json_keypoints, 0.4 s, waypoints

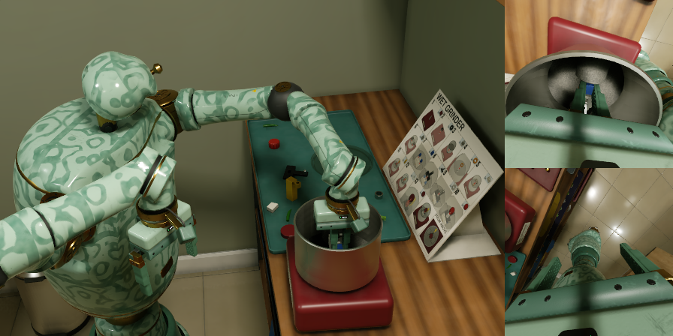R 312 -229 328, 1 0 -100, -29 -96 0, 110. L 558 74 179, -2 2 -100, -92 -40 1, 12. Base. Camera 767 -914 1091, -31 76 -57, 94 34 -6
{"right": {"points": [310.3, -229.1, 447.6, 330.7, -166.8, 327.9, 292.7, -291.1, 327.3]}, "left": {"points": [560.8, 71.9, 299.4, 543.6, 68.0, 179.6, 573.2, 80.9, 179.3]}, "base": [0.0, 0.0, 0.000]}

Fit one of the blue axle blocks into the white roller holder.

{"right": {"points": [310.4, -229.0, 447.5, 330.7, -166.7, 327.8, 292.7, -291.0, 327.2]}, "left": {"points": [560.3, 72.8, 293.7, 545.5, 69.8, 173.9, 570.1, 80.5, 173.6]}, "base": [-0.1, 0.0, 0.000]}
